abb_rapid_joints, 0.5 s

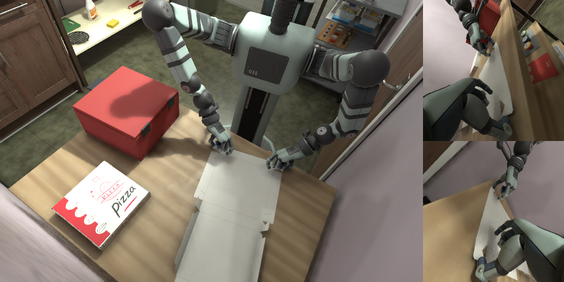R joints 129 27 24 134 -8 21 -89, 406 -56 14, 28 5 -96, 30 94 14, 36, tips 15 7 96, 12 74 97, 5 36 62, -8 34 56. L joints 131 6 -26 138 -64 17 -102, 398 167 13, 32 -2 -95, -41 90 -16, 37, tips 16 -6 96, 13 -74 97, 5 -37 62, -8 -34 55. Torso joints 626. Base. Camera 939 41 800, -57 -14 -81, -35 93 8
T_ROB_R: MoveAbsJ [129.1,26.7,24.0,133.5,-8.2,20.9,-88.9], vmax, fine, tool0;
T_ROB_R: g_MoveTo 36.0;
T_ROB_R: Set_thumb [14.6,6.6,95.6];
T_ROB_R: Set_index [12.4,74.0,96.7];
T_ROB_R: Set_middle [4.9,36.4,62.4];
T_ROB_R: Set_ring [-8.3,33.7,55.7];
T_ROB_L: MoveAbsJ [131.4,5.7,-26.0,138.0,-63.8,17.4,-102.5], vmax, fine, tool0;
T_ROB_L: g_MoveTo 36.8;
T_ROB_L: Set_thumb [15.6,-5.9,96.2];
T_ROB_L: Set_index [13.0,-73.7,96.5];
T_ROB_L: Set_middle [5.5,-36.7,62.0];
T_ROB_L: Set_ring [-8.5,-33.9,55.4];
Set_torso [625.9];
Set_base [0.0,0.0,0.0];

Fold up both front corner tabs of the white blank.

T_ROB_R: MoveAbsJ [129.7,23.6,26.5,133.3,-6.8,22.1,-84.6], vmax, fine, tool0;
T_ROB_R: g_MoveTo 25.9;
T_ROB_R: Set_thumb [13.2,6.6,95.6];
T_ROB_R: Set_index [12.7,74.6,96.4];
T_ROB_R: Set_middle [4.9,36.4,62.5];
T_ROB_R: Set_ring [-8.3,33.7,55.8];
T_ROB_L: MoveAbsJ [132.8,2.6,-23.9,139.1,-63.1,19.6,-99.7], vmax, fine, tool0;
T_ROB_L: g_MoveTo 38.2;
T_ROB_L: Set_thumb [12.6,-4.9,96.2];
T_ROB_L: Set_index [13.0,-73.8,96.6];
T_ROB_L: Set_middle [5.5,-36.7,62.1];
T_ROB_L: Set_ring [-8.5,-33.9,55.5];
Set_base [-0.1,0.1,0.0];
